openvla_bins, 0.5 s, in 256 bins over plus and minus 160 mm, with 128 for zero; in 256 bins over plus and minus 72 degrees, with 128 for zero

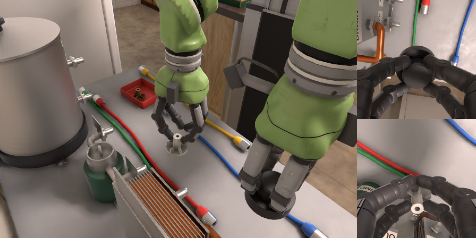R 5 23 527, -2 77 64, 93 26 -28, 0, tips 18 -6 146, 18 7 146, -18 15 146, -18 -14 146. L 120 79 319, -1 76 65, 68 -47 57, 14, tips 20 15 146, 18 -15 146, -18 -15 146, -18 17 146. Base. Camera 1275, 1 -76 -65

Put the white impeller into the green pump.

51 103 103 129 104 107 0 128 128 128 128 128 128 128 128 128 128 128 128 128 128 128 128 128 128 0 128 126 127 128 131 127 128 130 127 128 126 127 128 128 128
